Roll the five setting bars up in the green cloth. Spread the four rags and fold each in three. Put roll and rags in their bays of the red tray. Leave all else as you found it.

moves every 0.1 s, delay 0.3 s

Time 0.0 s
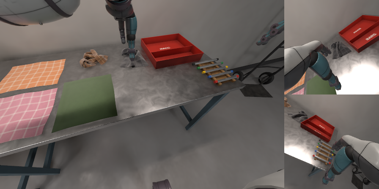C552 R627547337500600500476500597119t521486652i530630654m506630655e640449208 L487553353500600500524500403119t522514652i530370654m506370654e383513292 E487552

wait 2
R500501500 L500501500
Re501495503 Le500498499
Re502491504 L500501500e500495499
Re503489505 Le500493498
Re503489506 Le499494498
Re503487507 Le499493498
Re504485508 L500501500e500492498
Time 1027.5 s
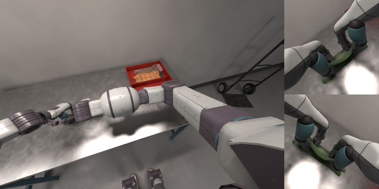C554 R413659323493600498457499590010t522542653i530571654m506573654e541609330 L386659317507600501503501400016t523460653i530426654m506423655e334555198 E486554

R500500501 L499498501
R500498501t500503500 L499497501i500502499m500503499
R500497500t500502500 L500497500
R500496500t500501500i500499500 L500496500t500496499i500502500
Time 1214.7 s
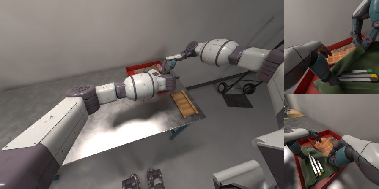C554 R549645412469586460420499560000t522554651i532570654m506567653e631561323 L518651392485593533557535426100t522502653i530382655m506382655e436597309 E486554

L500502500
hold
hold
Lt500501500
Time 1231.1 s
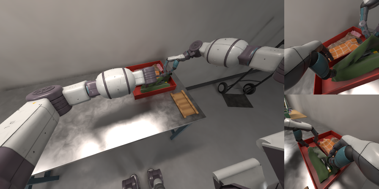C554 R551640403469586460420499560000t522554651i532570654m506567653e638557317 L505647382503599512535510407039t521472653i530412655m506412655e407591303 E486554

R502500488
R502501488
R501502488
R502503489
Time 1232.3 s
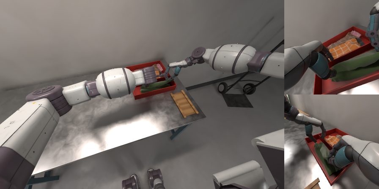C554 R552644389470587461419499559000t522554651i532570654m506567653e646556309 L505647382503599512535510407039t521472653i530412655m506412655e407591303 E486554

R501505493500499499500
R501504494501499500500
R501503496501499500500
hold
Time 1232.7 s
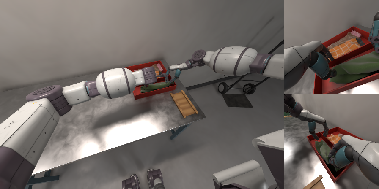C554 R553647385472588462418499558000t522554651i532570654m506567653e648556307 L505647382503599512535510407039t521472653i530412655m506412655e407591303 E486554

R500500499
hold
hold
R500501500499501499500
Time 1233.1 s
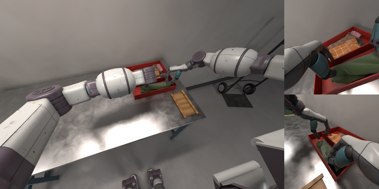C554 R553648384472588462418498557000t522554651i532570654m506567653e648556306 L505647382503599512535510407039t521472653i530412655m506412655e407591303 E486554

R499502500499503497500
R498502501498504496500
R497502501498505495500
R497503500497505494500
R497504500497506493500
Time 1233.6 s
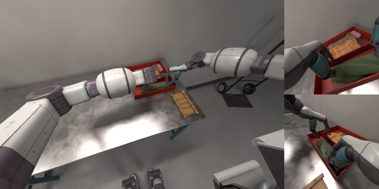C554 R553648384473589462419501559000t522554651i532570654m506567653e648555306 L505647382503599512535510407039t521472653i530412655m506412655e407591303 E486554

R496503501498507493500
R496504500498507493500
R497504500497506493500
R497504500497506493500
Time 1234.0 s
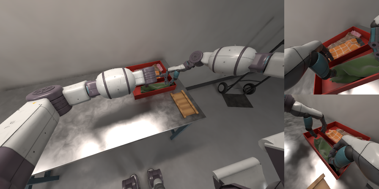C554 R552650384478589460425511565000t522554651i532570654m506567653e648553308 L505647382503599512535510407039t521472653i530412655m506412655e407591303 E486554

R497503501498505494500e495491507
R498502501498505495500
R498502501498504496500
R499503499499503496500
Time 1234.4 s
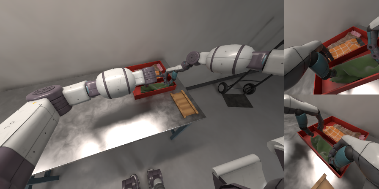C554 R551651384483589458433520571000t522554651i532570654m506567653e646551310 L505647382503599512535510407039t521472653i530412655m506412655e407591303 E486554

R499501500
hold
hold
hold
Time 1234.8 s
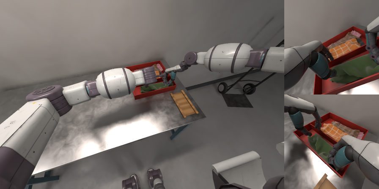C554 R551652384485589457438526574000t522554651i532570654m506567653e644549312 L505647382503599512535510407039t521472653i530412655m506412655e407592303 E486554

hold
hold
Rt502517493i497485494m500494498
Rt501503499i498494498m499500500
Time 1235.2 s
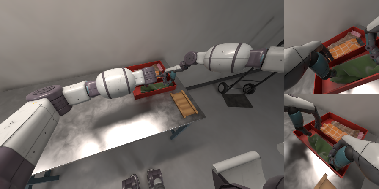C554 R550652384485589457438526574000t522554651i532570654m506567653e644549312 L505647382503599512535510407039t521472653i530412655m506412655e407591303 E486554

Rt500490502i498503500m500506501
R500499500t501488502i500504500m500507501
Rt501488502m500507501
Rt500493501m500503500
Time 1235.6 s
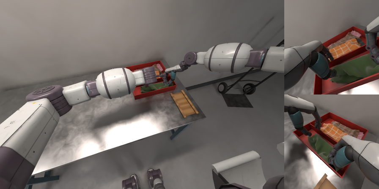C554 R550652384485589457438526574000t521553651i530570654m506568654e644549312 L505647382503599512535510407039t521472653i530412655m506412655e407591303 E486554

Rt500494501m500501500
Rt500492502i500502500m500501500
Rt500491502m500502500
R500500499t500490502i500502500
R500499499t500488501i500503500m500503500
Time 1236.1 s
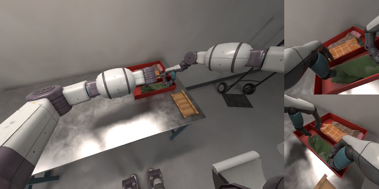C554 R550652384485589457438525574009t521545652i530574654m506575654e644549312 L505647382503599512535510407039t521472653i530412655m506412655e407591303 E486554

R501498499i500502500m500501500
R501497499t500489500i500505500m500504500
R501497499t500493500i500502500m500502500
R501496499t500491500i500505500m500505500
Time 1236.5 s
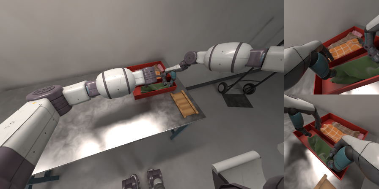C554 R550651384485589457438526574020t521537653i530577654m506577654e644549312 L505647382503599512535510407039t521472653i530412655m506412655e407591303 E486554

R501495500t500499500m500504500
R501494500t500503500
R501493501500499501500t500506500
R502490501501498502500
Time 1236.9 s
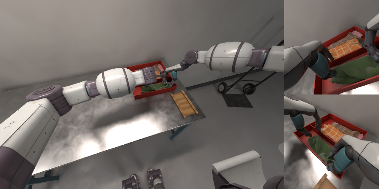C554 R551650384486589457438526574031t521529653i530580654m506580654e645548312 L505647382503599512535510407039t521472653i530412655m506412655e407591303 E486554

R503488501502497503500
R504487501502497503500
R504487502502496503500
R504486502502496503500
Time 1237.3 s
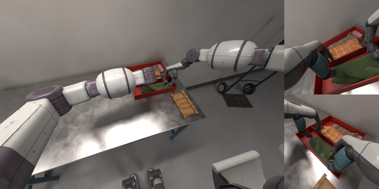C554 R551646384485589458436524573031t522532653i530583654m506583654e646548310 L505647382503599512535510407039t521472653i530412655m506412655e407591303 E486554

R504486502502496504500
R504488501502497504500
R503489502502497503500
R502492501501497502500
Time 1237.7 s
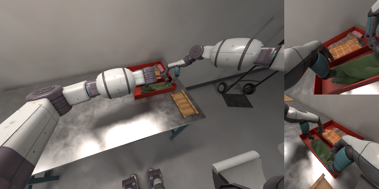C554 R553641385483590460431518570030t522533653i530583654m506583654e648547308 L505647382503599512535510407039t521472653i530412655m506412655e407591303 E486554

R502494501501498502500
R501497501
hold
hold
